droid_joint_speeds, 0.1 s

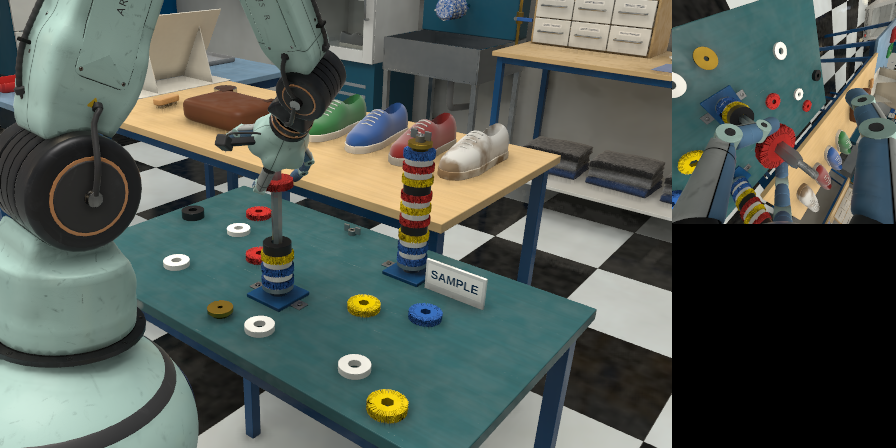R joints 5 11 135 74 44 -105, 372 129 231, 22 64 -74, 74 39 55, 89, tips 0 -15 146, 71 41 147, -54 27 147. Torso joints 279. Base. Camera -340 -626 612, 70 58 -41, 65 -76 2

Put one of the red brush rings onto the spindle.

[-0.01, 0.62, 0.04, 0.72, -0.11, -0.97, 0.48, 0.000, 0.000, 0.000, 0.000, 0.000, 0.000, 0.000, 0.000, 0.000, 0.000, 0.000, 0.000, 0.00]
